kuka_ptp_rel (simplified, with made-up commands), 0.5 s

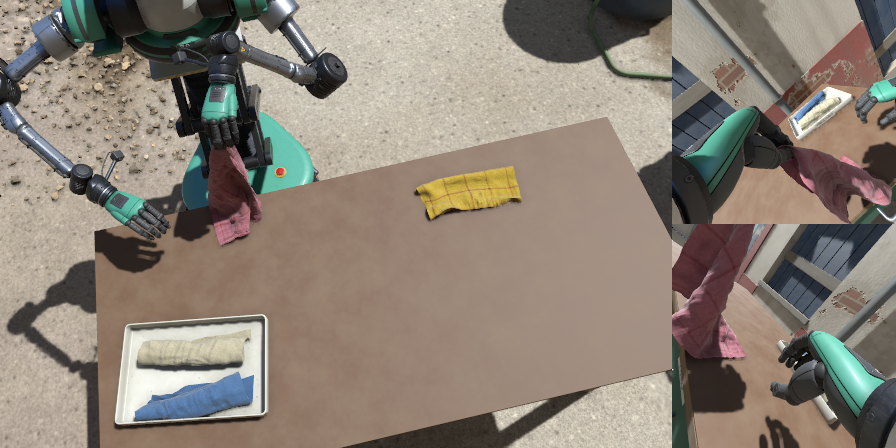R joints 74 70 -86 107 136 -10 -62, 551 -154 899, 37 41 -84, 56 62 55, 32, tips 15 24 124, 21 71 125, 4 70 125, -13 71 121, -28 73 109. L joints 58 29 -33 135 29 -98 39, 480 63 1095, 38 -12 -92, -88 27 -40, 0, tips 15 -38 126, 20 -52 126, 4 -51 126, -13 -46 122, -27 -49 109. Torso joints 229. Base. Camera 1243 257 2154, -42 2 -91, 21 98 -7

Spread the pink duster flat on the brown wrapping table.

R: GRIP(32.3)
